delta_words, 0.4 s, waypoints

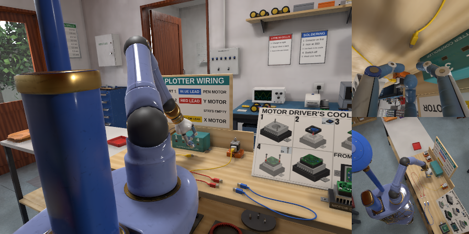R 72 405 1073, 49 86 17, 24 -31 92, 28, tips 0 -22 140, 20 11 147, 18 -10 95. Base. Camera 485, -1 24 97, 100 6 0

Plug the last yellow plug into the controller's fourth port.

R left 33 down 21 away 12 tipaway 6 cw 12 open 1t500500500i500500500m500500500 B500500500
